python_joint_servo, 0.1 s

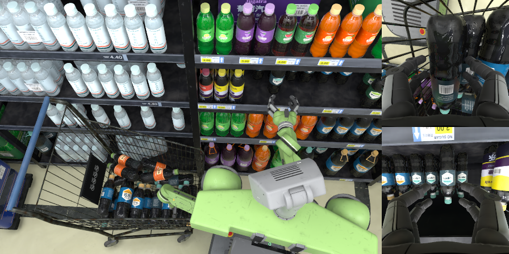R joints -36 -26 78 83 -6 -76 -49, 578 38 1187, 95 18 -25, -19 98 0, 60, tips 19 -38 146, 18 38 146, -18 37 147, -18 -37 147. L joints 78 -13 14 74 41 -108 -124, 155 406 595, 5 -27 -96, -16 95 -28, 77, tips 19 47 147, 18 -46 147, -18 -46 147, -18 46 147. Torso joints 698. Base. Camera -257 151 2432, 44 17 -88, 27 -96 -5
right.servo_j([-0.630, -0.458, 1.366, 1.456, -0.107, -1.321, -0.856])
right.gripper.move(0.060)
right.move_thumb(0.019, -0.038, 0.146)
right.move_index(0.018, 0.038, 0.146)
right.move_middle(-0.018, 0.037, 0.147)
right.move_ring(-0.018, -0.037, 0.147)
left.servo_j([1.353, -0.232, 0.236, 1.297, 0.718, -1.894, -2.160])
left.gripper.move(0.077)
left.move_thumb(0.019, 0.047, 0.147)
left.move_index(0.018, -0.046, 0.147)
left.move_middle(-0.018, -0.046, 0.147)
left.move_ring(-0.018, 0.046, 0.147)
torso.move(0.698)
base.move(0.000, 0.000, 0.000)

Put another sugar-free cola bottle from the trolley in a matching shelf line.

right.move_ring(-0.018, -0.038, 0.147)
left.servo_j([1.353, -0.228, 0.231, 1.290, 0.714, -1.881, -2.158])
left.gripper.move(0.058)
left.move_thumb(0.019, 0.036, 0.147)
left.move_index(0.018, -0.035, 0.147)
left.move_middle(-0.018, -0.035, 0.147)
left.move_ring(-0.018, 0.035, 0.147)
